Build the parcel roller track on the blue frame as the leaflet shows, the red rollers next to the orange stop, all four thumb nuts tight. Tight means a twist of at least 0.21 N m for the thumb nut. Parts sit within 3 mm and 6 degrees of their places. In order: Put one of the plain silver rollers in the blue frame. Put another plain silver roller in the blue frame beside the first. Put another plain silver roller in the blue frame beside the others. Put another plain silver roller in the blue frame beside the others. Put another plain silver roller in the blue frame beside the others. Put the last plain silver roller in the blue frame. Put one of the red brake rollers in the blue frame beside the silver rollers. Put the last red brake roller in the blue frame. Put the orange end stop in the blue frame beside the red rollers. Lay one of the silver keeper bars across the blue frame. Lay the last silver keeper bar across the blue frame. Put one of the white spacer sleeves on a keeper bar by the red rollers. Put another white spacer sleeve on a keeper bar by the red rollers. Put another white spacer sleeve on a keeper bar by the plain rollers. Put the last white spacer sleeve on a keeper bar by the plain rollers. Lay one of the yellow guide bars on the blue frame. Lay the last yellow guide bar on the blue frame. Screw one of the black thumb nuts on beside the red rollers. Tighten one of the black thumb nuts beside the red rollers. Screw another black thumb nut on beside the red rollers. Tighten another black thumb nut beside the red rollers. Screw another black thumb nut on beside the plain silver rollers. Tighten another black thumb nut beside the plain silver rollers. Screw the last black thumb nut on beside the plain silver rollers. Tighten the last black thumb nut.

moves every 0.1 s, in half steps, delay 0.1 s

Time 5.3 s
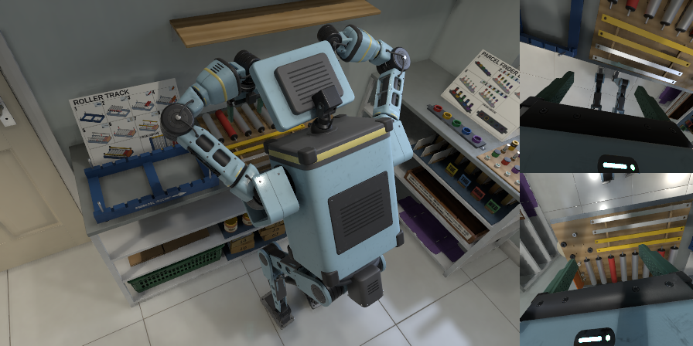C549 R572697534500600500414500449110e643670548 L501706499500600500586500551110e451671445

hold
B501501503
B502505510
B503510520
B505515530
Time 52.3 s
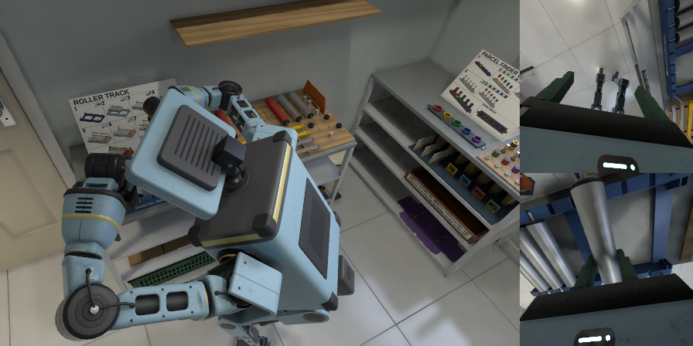C549 R419749483500600500590500544037e479709530 L422706380500600500518500598110e430672306

R430510448
R442510458
R460510472
R473510482
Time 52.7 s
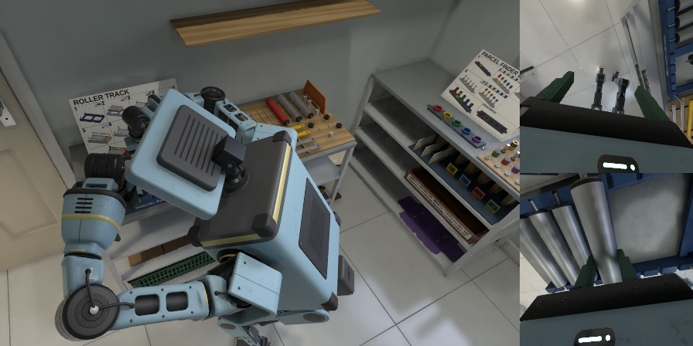C549 R406751473500600500590500544037e467710521 L422706380500600500518500598110e430672306

R485508490
R493504496
hold
hold
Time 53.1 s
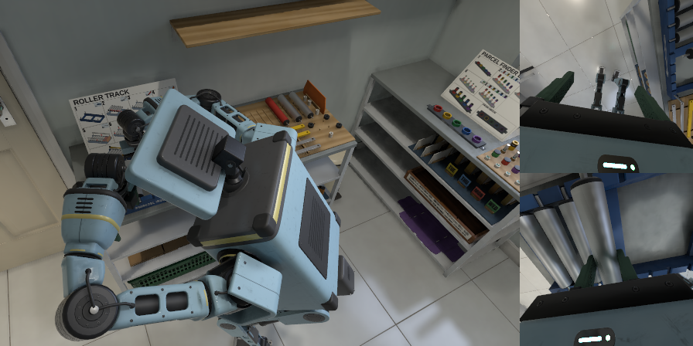C549 R404753472499600500590501544037e465711519 L422706380500600501518500598110e430672306

R501498498
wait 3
R502516501
R503534499
R503544499
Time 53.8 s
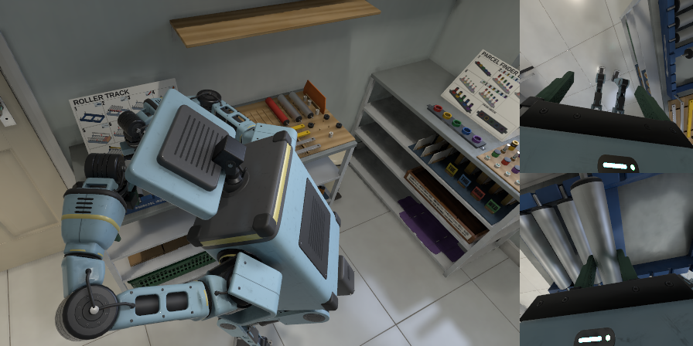C549 R405756472499600500590501544037e465713519 L422706380500600501518499598110e430672306

R500542500
R500542500
R500538500
R500528500
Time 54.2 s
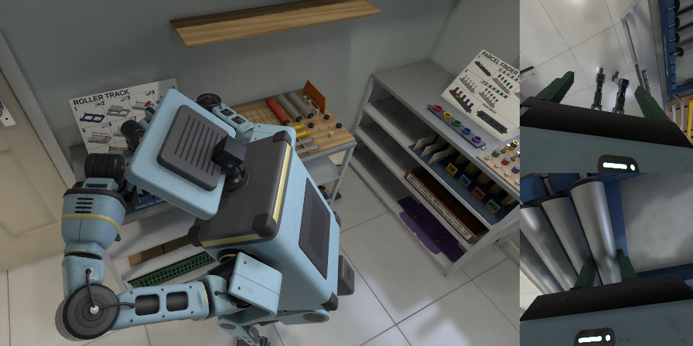C549 R404766472499600500590501544037e466717520 L422706380500600501518499598110e430672306

R500518500
R500510500
hold
R500500500
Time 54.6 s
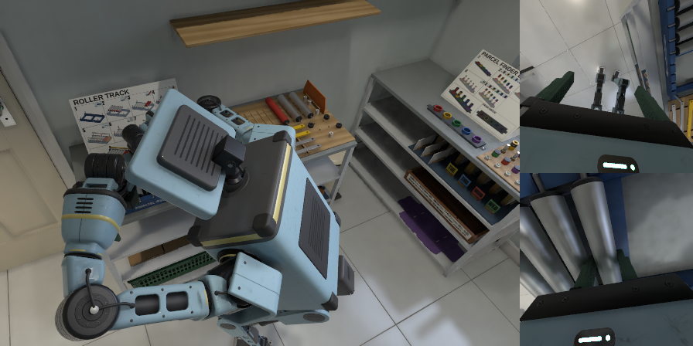C549 R404769472499600500590501544037e466718520 L422706380500600501518500598110e430672306

hold
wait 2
R502498501500500500510
R502498501500500500506
hold
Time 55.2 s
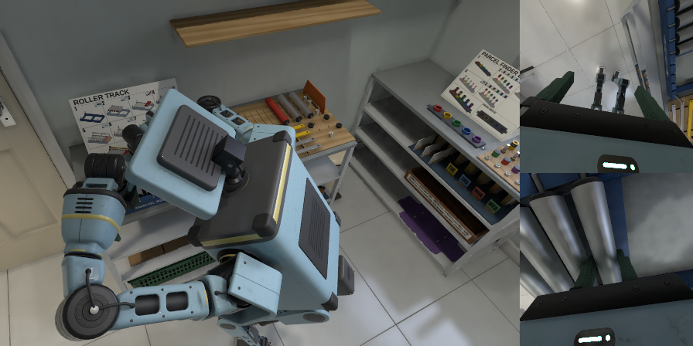C549 R405769472499600500590501544043e466718520 L422706380500600501518500598110e430672306

hold
R500492500
R500474500e498480499
R506460505
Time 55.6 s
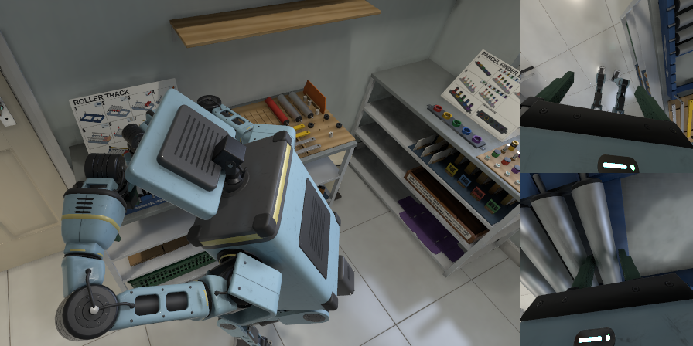C549 R405766472499600500590501544043e466717520 L422706380500600500518500598110e430672306

R516456517500498500500
R533466536501494498500
R552480557500490500500
R563496567500488500500
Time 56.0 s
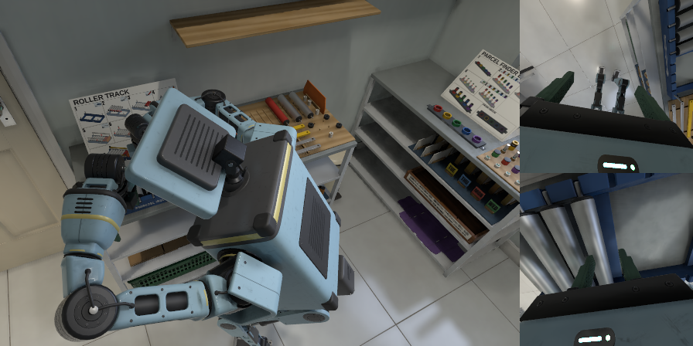C549 R413759482499600500588501548043e473713526 L422706380500600501518499598110e430672306

R565502567500486500500
R555504556500488500500
R543504543500492500500
R529506532
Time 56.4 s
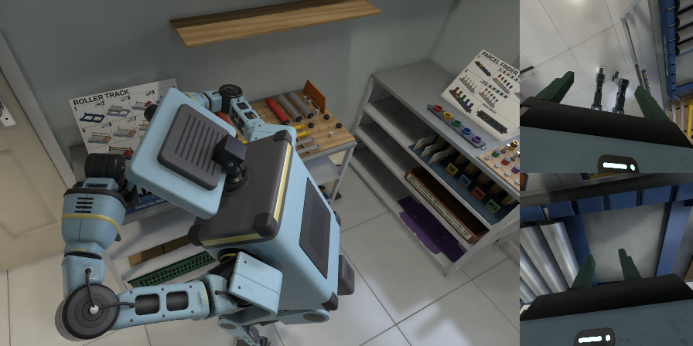C549 R423760492498600500584501554043e488713534 L422706380500600501518499598110e430672306

R520506523499498497500
R512504512499498497500
R506504505
hold
